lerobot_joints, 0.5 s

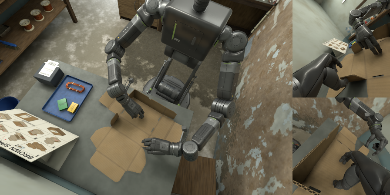R joints 52 25 -51 84 77 -75 -47, 486 -52 17, 1 0 -100, 4 100 0, 62, tips 16 8 124, 23 84 125, 6 85 125, -10 41 66, -21 39 60. L joints 50 25 -33 63 101 -60 -68, 610 109 71, 20 -49 -85, -32 79 -53, 25, tips 16 -19 125, 15 -75 125, 6 -43 74, -10 -40 66, -21 -39 59. Torso joints 274. Base. Camera 724 132 900, -37 -19 -91, -53 85 4
{"right_j1.pos": 52.4, "right_j2.pos": 25.1, "right_j3.pos": -51.2, "right_j4.pos": 84.1, "right_j5.pos": 77.5, "right_j6.pos": -74.5, "right_j7.pos": -46.9, "right_grip.pos": 64, "right_thumb_x.pos": 15.5, "right_thumb_y.pos": 8.0, "right_thumb_z.pos": 124.4, "right_index_x.pos": 23.4, "right_index_y.pos": 84.5, "right_index_z.pos": 125.4, "right_middle_x.pos": 6.0, "right_middle_y.pos": 84.9, "right_middle_z.pos": 125.3, "right_ring_x.pos": -9.6, "right_ring_y.pos": 40.6, "right_ring_z.pos": 65.8, "right_little_x.pos": -21.1, "right_little_y.pos": 39.0, "right_little_z.pos": 59.5, "left_j1.pos": 49.9, "left_j2.pos": 25.3, "left_j3.pos": -32.9, "left_j4.pos": 62.8, "left_j5.pos": 101.0, "left_j6.pos": -59.7, "left_j7.pos": -68.2, "left_grip.pos": 26, "left_thumb_x.pos": 16.5, "left_thumb_y.pos": -19.2, "left_thumb_z.pos": 124.5, "left_index_x.pos": 15.2, "left_index_y.pos": -74.7, "left_index_z.pos": 125.1, "left_middle_x.pos": 6.1, "left_middle_y.pos": -43.2, "left_middle_z.pos": 74.1, "left_ring_x.pos": -9.6, "left_ring_y.pos": -40.5, "left_ring_z.pos": 65.8, "left_little_x.pos": -21.4, "left_little_y.pos": -39.4, "left_little_z.pos": 59.2, "t1.pos": 274.4, "forward.pos": 0.0, "left.pos": 0.0, "turn_left.pos": 0.0}

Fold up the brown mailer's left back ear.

{"right_j1.pos": 51.2, "right_j2.pos": 25.0, "right_j3.pos": -51.7, "right_j4.pos": 82.7, "right_j5.pos": 77.3, "right_j6.pos": -73.7, "right_j7.pos": -48.4, "right_grip.pos": 49, "right_thumb_x.pos": 12.5, "right_thumb_y.pos": 14.0, "right_thumb_z.pos": 124.4, "right_index_x.pos": 23.2, "right_index_y.pos": 85.4, "right_index_z.pos": 125.4, "right_middle_x.pos": 7.0, "right_middle_y.pos": 88.1, "right_middle_z.pos": 126.3, "right_ring_x.pos": -9.7, "right_ring_y.pos": 41.1, "right_ring_z.pos": 65.0, "right_little_x.pos": -20.6, "right_little_y.pos": 39.2, "right_little_z.pos": 58.9, "left_j1.pos": 52.6, "left_j2.pos": 19.1, "left_j3.pos": -39.2, "left_j4.pos": 63.0, "left_j5.pos": 91.9, "left_j6.pos": -54.9, "left_j7.pos": -59.6, "left_grip.pos": 23, "left_thumb_x.pos": 15.4, "left_thumb_y.pos": -22.0, "left_thumb_z.pos": 123.6, "left_index_x.pos": 15.0, "left_index_y.pos": -74.6, "left_index_z.pos": 125.0, "left_middle_x.pos": 6.1, "left_middle_y.pos": -43.3, "left_middle_z.pos": 74.2, "left_ring_x.pos": -9.7, "left_ring_y.pos": -40.5, "left_ring_z.pos": 65.6, "left_little_x.pos": -21.2, "left_little_y.pos": -39.4, "left_little_z.pos": 59.2, "t1.pos": 273.6, "forward.pos": 0.1, "left.pos": 0.0, "turn_left.pos": 0.0}
